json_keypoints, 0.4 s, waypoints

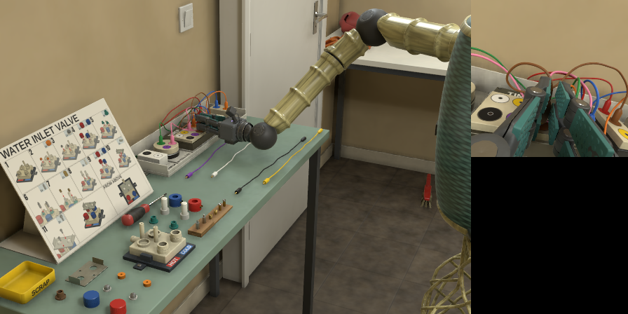R 987 -285 81, 99 -13 0, -13 -99 1, 10. Base. Camera -23 1583 906, 39 -82 -41, -90 -43 0
{"arm": {"points": [868.2, -270.3, 80.7, 989.2, -270.5, 80.8, 985.4, -300.2, 81.0]}, "base": [0.0, 0.0, 0.000]}

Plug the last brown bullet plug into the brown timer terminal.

{"arm": {"points": [868.3, -270.6, 68.1, 988.6, -275.7, 65.8, 986.1, -295.6, 65.9]}}
